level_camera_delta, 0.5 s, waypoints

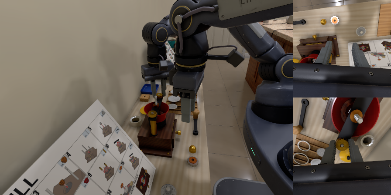R 20 311 564, 0 100 0, -96 0 -27, 27. L 85 253 351, 0 100 0, -44 0 -90, 42. Base. Camera 1285, -5 50 87, 100 9 0

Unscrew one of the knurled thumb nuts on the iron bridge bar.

R501501499500393500515 L500500501 B500500500
